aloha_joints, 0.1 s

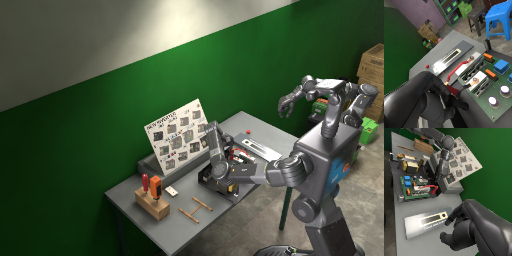R joints 130 85 -119 122 104 -60 -9, 369 -299 272, 0 0 -100, 71 71 0, 7, tips 15 31 124, 15 62 125, 6 43 74, -10 40 66, -21 39 60. L joints 61 16 -54 68 83 -79 -55, 516 16 109, 0 0 -100, 7 100 0, 13, tips 11 -28 124, 16 -67 126, 7 -45 64, -10 -41 57, -22 -42 51. Torso joints 365. Base. Camera -476 1252 1375, 59 -57 -57, -70 -71 -1
[1.059, 0.274, -0.942, 1.182, 1.447, -1.386, -0.958, 0.14, 0.011, -0.028, 0.124, 0.016, -0.067, 0.126, 0.007, -0.045, 0.064, -0.010, -0.041, 0.057, -0.022, -0.042, 0.051, 2.262, 1.478, -2.073, 2.136, 1.812, -1.055, -0.154, 0.07, 0.015, 0.031, 0.124, 0.015, 0.062, 0.125, 0.006, 0.043, 0.074, -0.010, 0.040, 0.066, -0.021, 0.039, 0.060, 0.365, 0.000, 0.000, 0.000]

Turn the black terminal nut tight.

[0.997, 0.348, -0.946, 1.386, 1.259, -1.246, -0.532, 0.18, 0.012, -0.025, 0.124, 0.016, -0.070, 0.126, 0.007, -0.045, 0.064, -0.010, -0.042, 0.057, -0.021, -0.042, 0.051, 2.261, 1.477, -2.073, 2.136, 1.812, -1.055, -0.154, 0.07, 0.015, 0.031, 0.124, 0.015, 0.063, 0.125, 0.006, 0.044, 0.074, -0.010, 0.041, 0.065, -0.021, 0.039, 0.060, 0.365, 0.000, 0.000, 0.000]
